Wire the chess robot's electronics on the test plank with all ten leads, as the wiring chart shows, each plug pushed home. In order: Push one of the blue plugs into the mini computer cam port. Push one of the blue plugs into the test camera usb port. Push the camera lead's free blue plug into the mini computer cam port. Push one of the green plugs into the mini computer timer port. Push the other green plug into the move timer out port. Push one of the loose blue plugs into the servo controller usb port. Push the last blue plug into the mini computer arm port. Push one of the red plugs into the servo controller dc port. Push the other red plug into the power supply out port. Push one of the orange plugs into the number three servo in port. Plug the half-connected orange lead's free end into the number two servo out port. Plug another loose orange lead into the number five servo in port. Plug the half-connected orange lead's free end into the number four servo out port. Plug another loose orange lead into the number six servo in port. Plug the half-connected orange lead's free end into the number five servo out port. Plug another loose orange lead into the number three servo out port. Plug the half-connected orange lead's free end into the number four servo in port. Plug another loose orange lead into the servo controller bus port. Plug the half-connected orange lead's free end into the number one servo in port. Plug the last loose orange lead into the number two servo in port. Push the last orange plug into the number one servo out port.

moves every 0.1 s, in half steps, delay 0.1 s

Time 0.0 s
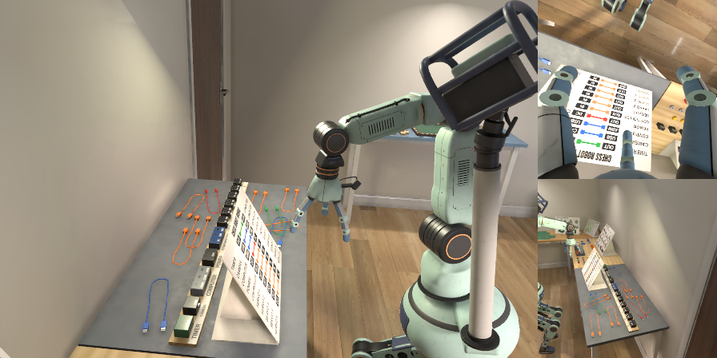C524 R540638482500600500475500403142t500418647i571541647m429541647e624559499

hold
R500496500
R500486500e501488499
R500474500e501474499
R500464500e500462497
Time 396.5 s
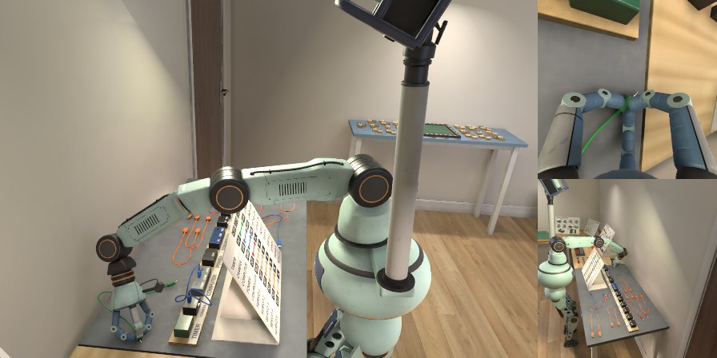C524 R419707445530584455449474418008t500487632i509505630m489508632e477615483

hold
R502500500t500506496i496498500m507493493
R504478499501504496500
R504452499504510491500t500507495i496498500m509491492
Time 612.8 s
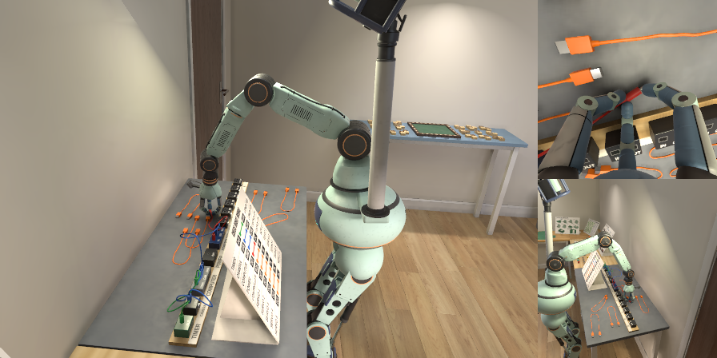C524 R445704617498599516572491569021t500488647i528516647m490506646e495572597

Ri498499499
hold
R500502500496500499500t500498500i498498499
R498502500493500497500t500498501i498498500
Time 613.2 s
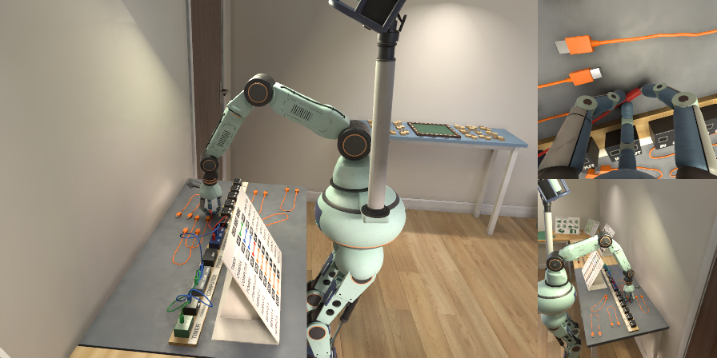C524 R445705617498599516572491569021t500488646i527516646m490506646e495572598

Rt500499501i499498500
Rt500502501
Rt500503501i499497501m501500501
R500502500t500503500
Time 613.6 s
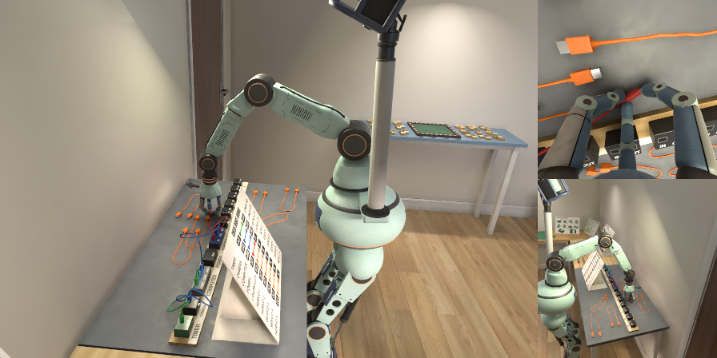C524 R445704617499599513572492569021t500488647i528516646m490506646e495572598

hold
R500502502t500502498m501499500
Rt500500498i499498499m501498499
Rt500498499i499499499
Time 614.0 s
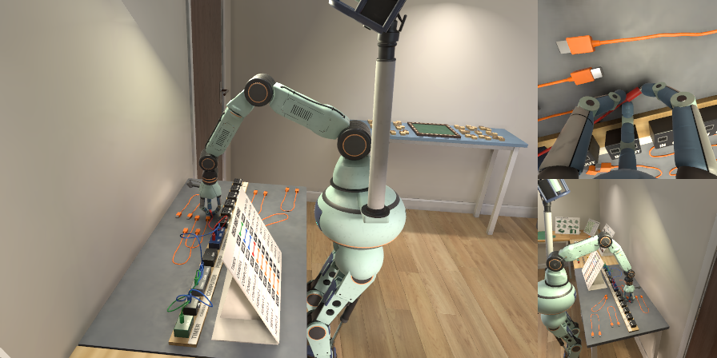C524 R445704617499599513572492569021t500489647i528516648m490506647e495572598

hold
Rt500501500i500501499m500501499
Rt500503500m499502499
Rt500505500i500502499m502501499
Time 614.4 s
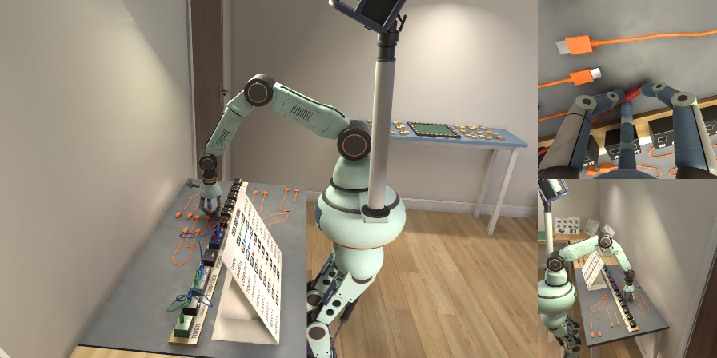C524 R445704617499599513572492569021t500487647i528516646m490506647e495572598

R500500500t500505500i500501500m503499500
Rt500505499
Ri499499501m502497500
Ri498497501m502495500
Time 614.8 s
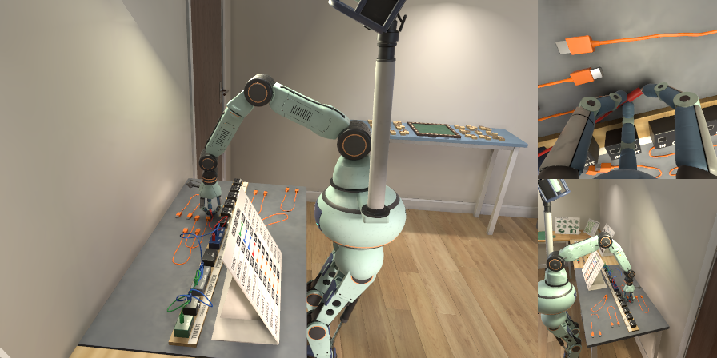C524 R445704617499599513572492569020t500491647i529518646m491507647e495572598

Rt500502498m502494499
hold
hold
hold
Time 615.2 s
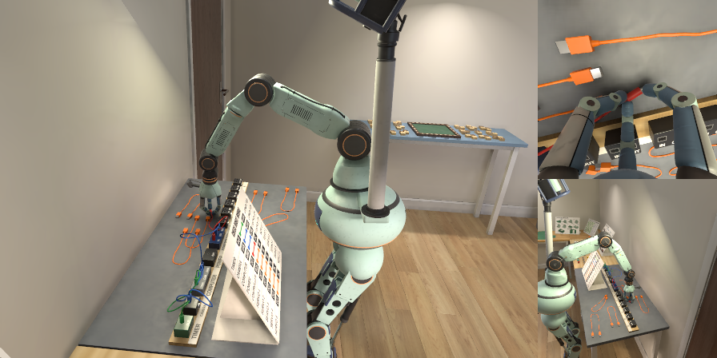C524 R445704617499599513572492569019t500490647i528517647m491505648e495572598

hold
Rt500496499i499499499m497502500
Ri500499499
Rt500496499i501499499
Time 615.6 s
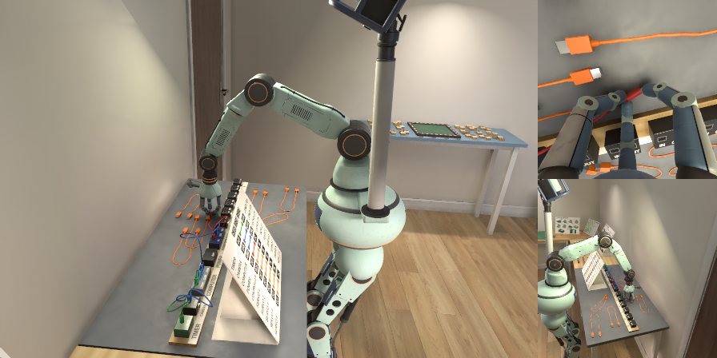C524 R445704617499599513572492569022t500487646i528516647m489506648e495572598

Rt500496500m497502500
Rt500498501i500500499m496502501
Ri499500500m496502501
Rm496501502
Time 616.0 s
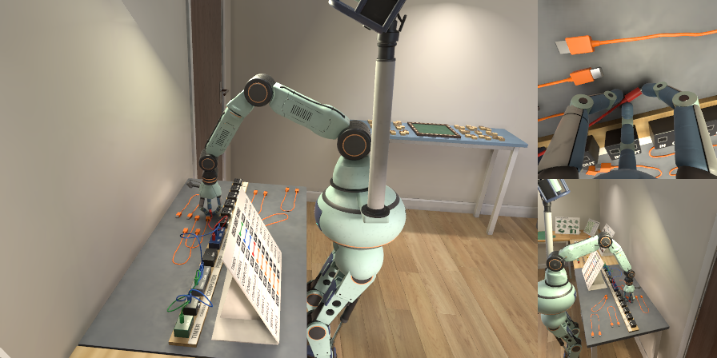C524 R445704617499599513572492569026t500484646i528516646m487508648e495572598

Rm497500501
Rm499499501
Rm501499501
Rm502498500
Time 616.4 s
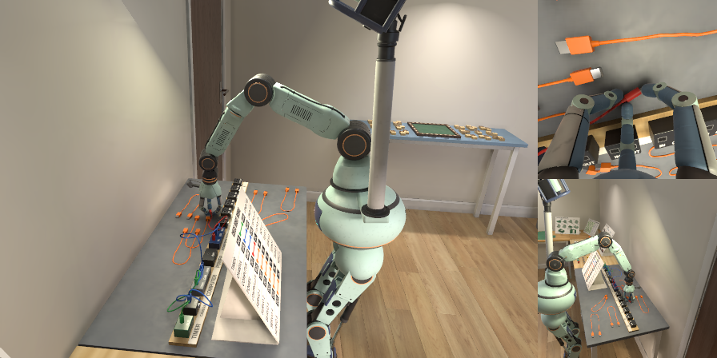C524 R445704617499599513572492569026t500484647i528516646m487507648e495572598

Rm502498500
hold
hold
R500498500m500500499
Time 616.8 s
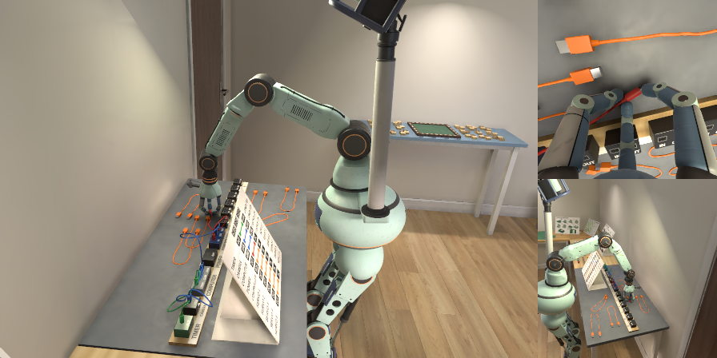C524 R445704617499599513572492569024t500484647i528516646m489506648e495572598

R500494498m498502499
Rm498502500
Rm498502500
hold
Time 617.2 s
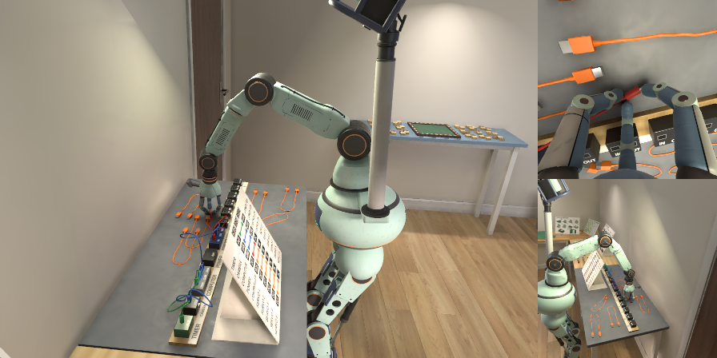C524 R445703617499599513572492569025t500484647i528516646m487507647e495571598

hold
hold
hold
hold
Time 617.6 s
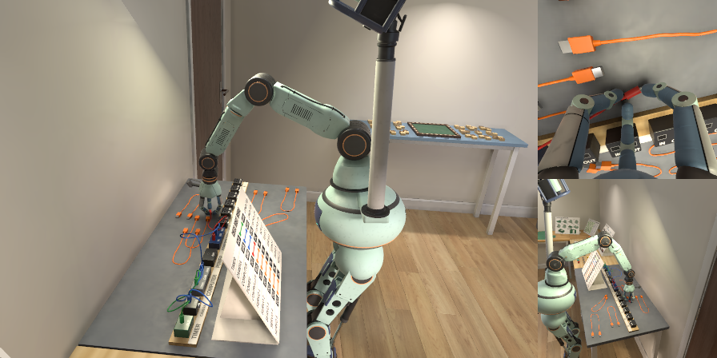C524 R445704617499599513572492569026t500484647i528516646m487508647e495571598

hold
R501498498
R501498496498500500500m500500499
R501502496
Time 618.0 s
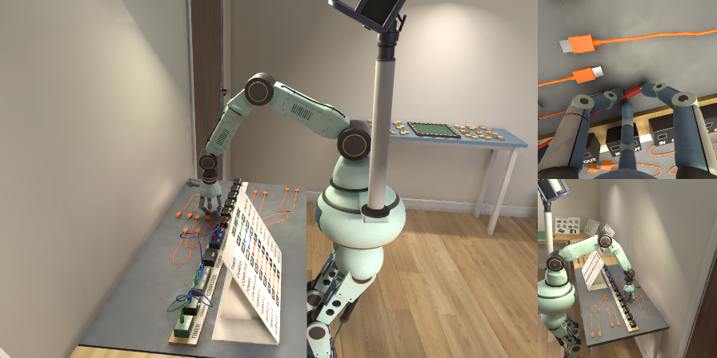C524 R445703616498599513572492569026t500484647i528516646m487508647e496571598

hold
R500504500
R500504502
R500504502
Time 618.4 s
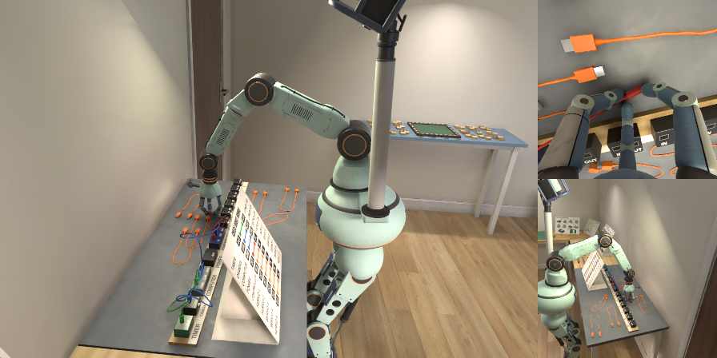C524 R446704616498599512572493569026t500484647i528516646m487508646e495571598

hold
Ri500500501
hold
Ri499500501
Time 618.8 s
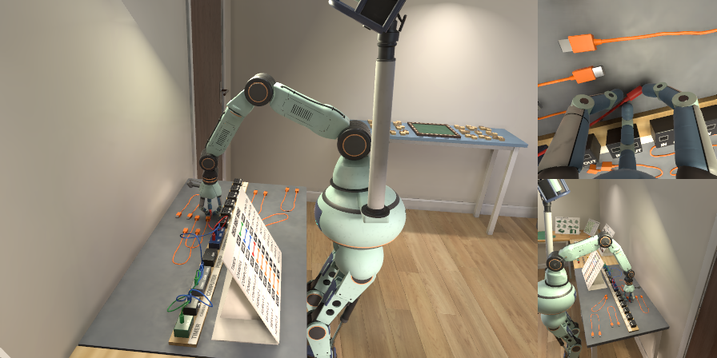C524 R446704616498599512572493569026t500484647i529517647m487508646e495571598

R500502500502500500500i498499500
R498504500504500501500
Ri498498499
hold
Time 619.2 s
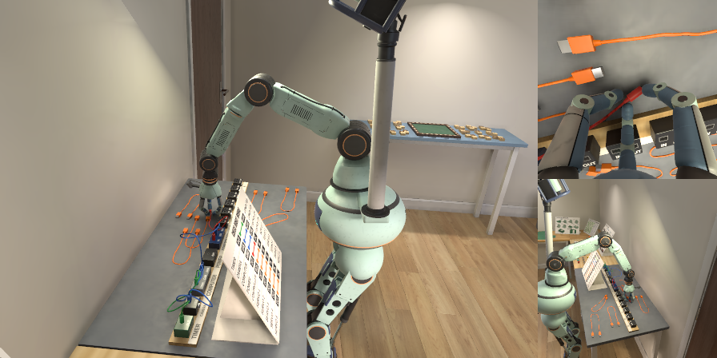C524 R445704617498599514572491569026t500484647i527517647m487508646e495572598

Ri498497499
Ri499497499
hold
Ri500498500
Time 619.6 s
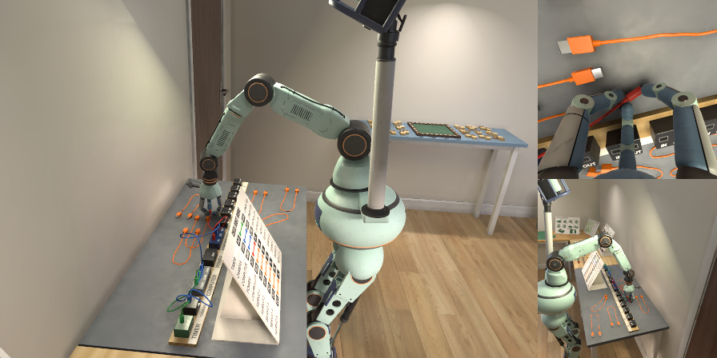C524 R445704617498599515572491569025t500484647i527515646m487508646e495572598

Ri500500501
Ri500501501
Ri500502501
Ri499502501
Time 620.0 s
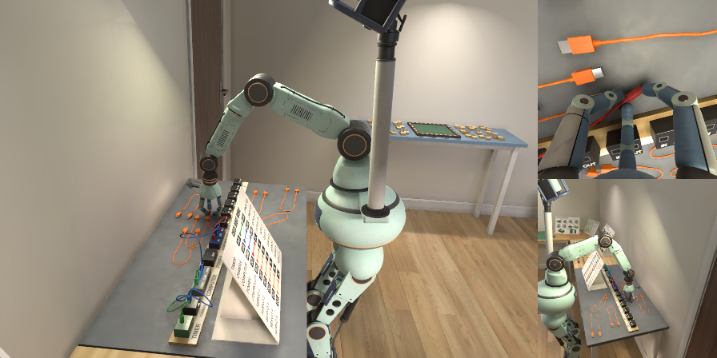C524 R445704617498599515572491569026t500484647i528516647m487508646e495572597

hold
hold
Ri499498499
hold
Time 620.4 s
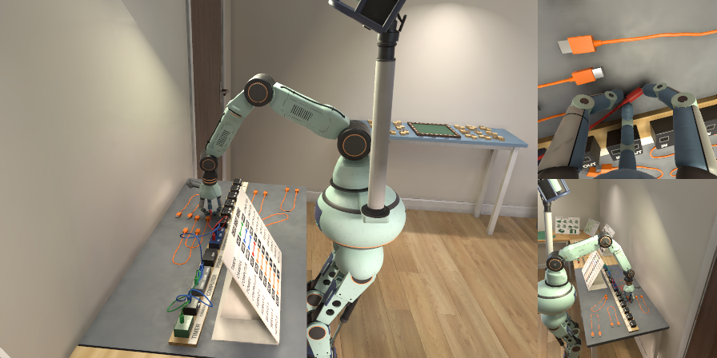C524 R445704617498599514572492569026t500485646i528517647m487508646e495572598

Rt500504500i500497498m503498500
Rt500505500i500499499
Rt500505500m503498500
Rt500505500i500501501m503498500
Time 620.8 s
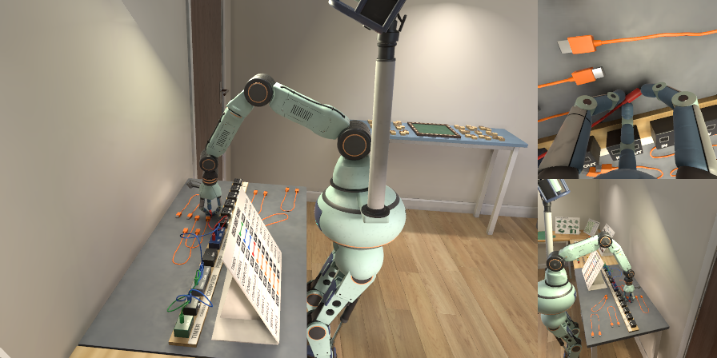C524 R445704617498599514572492569021t500489647i528515646m489506647e495572598

Rt500505499i500502501m503498500
Rt500505499
Ri500501501m503497500
Rt500503499m503496499
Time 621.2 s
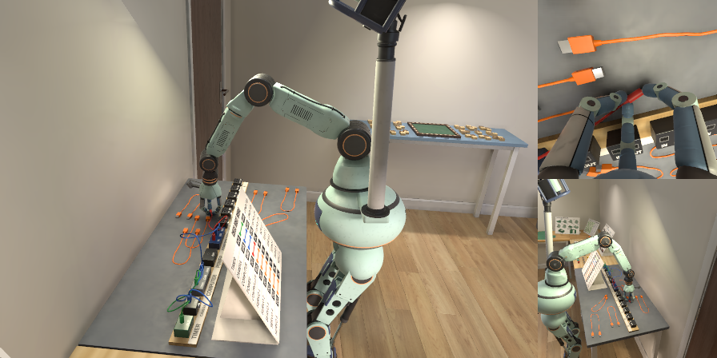C524 R445704617498599514572492569020t500491647i528517647m490507648e495572598

Rt500502499i500499500m504495499
Rt500501498m505494497
hold
hold
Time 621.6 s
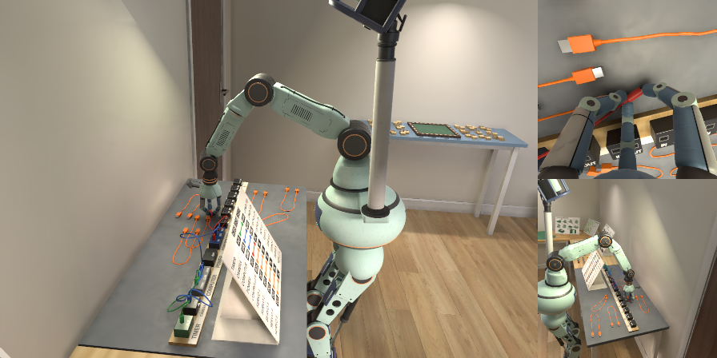C524 R445704617498599514572492569020t500490647i528516647m491505648e495572598

hold
R500500500498500499500t500501500m500501500
R500500500494500499500
R500500500496500499500
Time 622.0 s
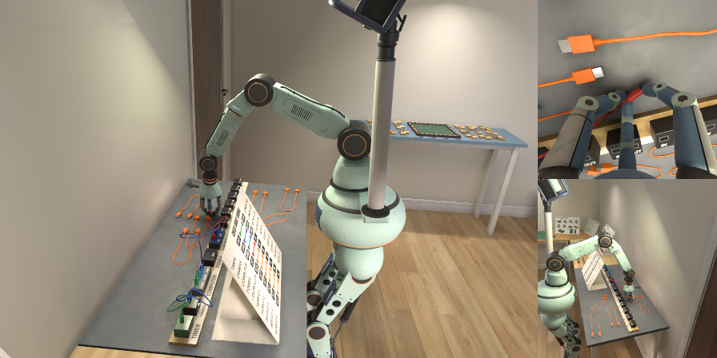C524 R445704616498599512572493569021t500489647i528516647m490506648e495572598

Rm501499500
Rm501498499
hold
hold
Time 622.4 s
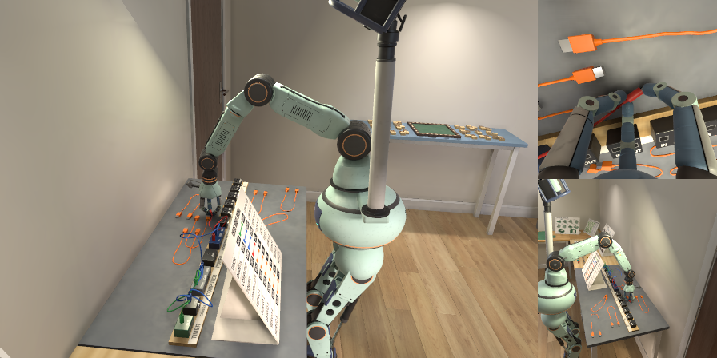C524 R445704616499599512572493569021t500489647i529516647m490506648e495572598

R500498500507500503500
R502496500515500505500
R501494498519500504500
R501494496521500503500
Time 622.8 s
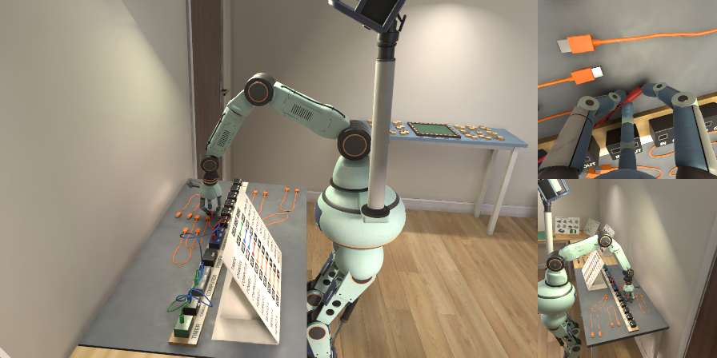C524 R446703617497598521572488568021t500489647i528516647m490506648e495571595

R499494496521500503500
R499494496519498504500
R500496498511498504500
R500498500504500501500
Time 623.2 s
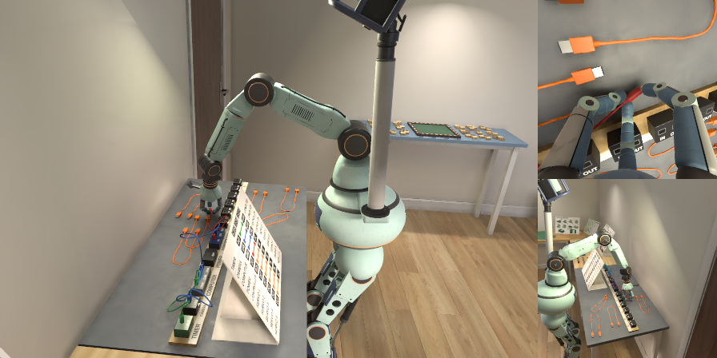C524 R445702616494594533572481567021t500489647i528516647m490506648e495570591

hold
hold
R500496500
R500490500
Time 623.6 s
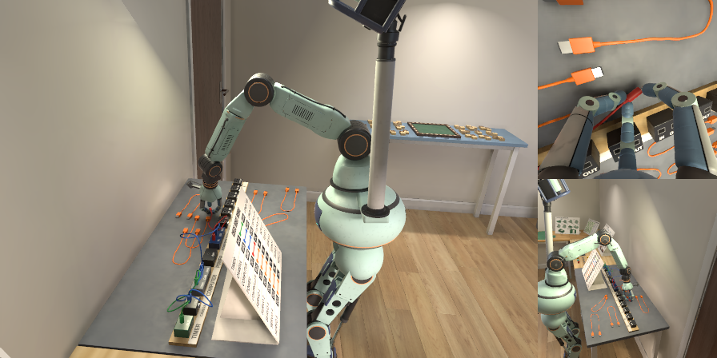C524 R445702617494594533573481566021t500489647i528516647m490506648e495570590

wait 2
R500500500
hold
Ri498499500
Ri498499501
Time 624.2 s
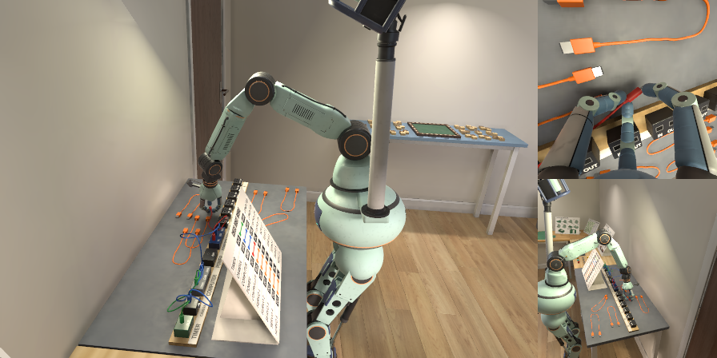C524 R445701617494594533573481566020t500489647i527516648m490506648e495569590

hold
Ri498499500
Ri498499500
hold
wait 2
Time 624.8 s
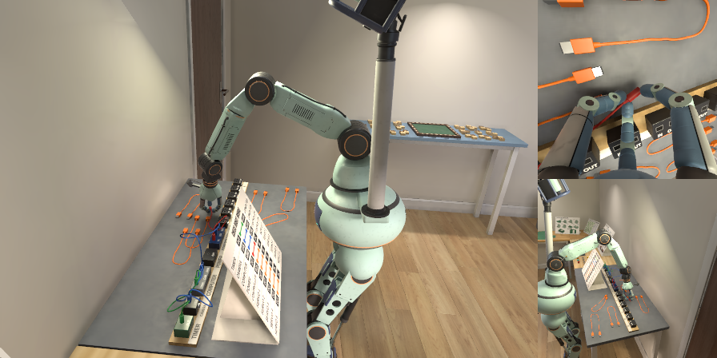C524 R445701617494594533573481566018t500489647i525515648m490506648e495569590

hold
hold
Ri493496499m502499499
hold
Ri493496499
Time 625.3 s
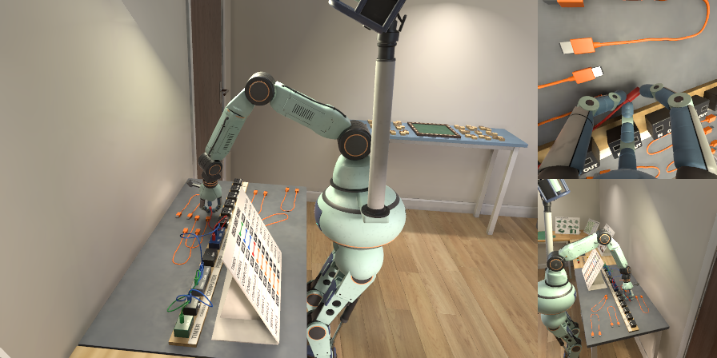C524 R445701617494594533573481566016t500489647i522513647m490506648e495569590

Ri498499499m503498498
Rt500505498i494496497m507496496
Rt500509496i489494495m511493494
Ri488493494m512493493
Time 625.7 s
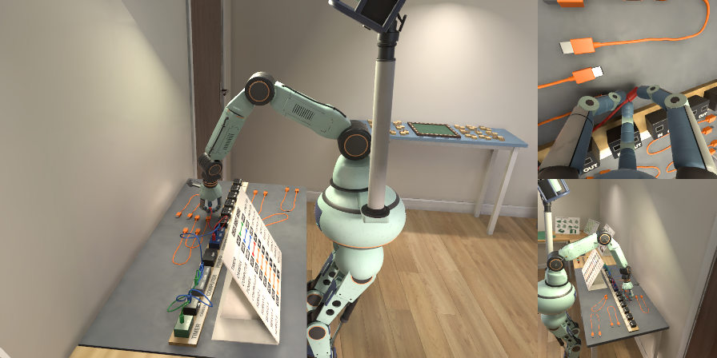C524 R445701617494594533573481566014t500490647i521512647m491506647e495569590

hold
Rt500508496
hold
Rm511493494
R500498500
hold
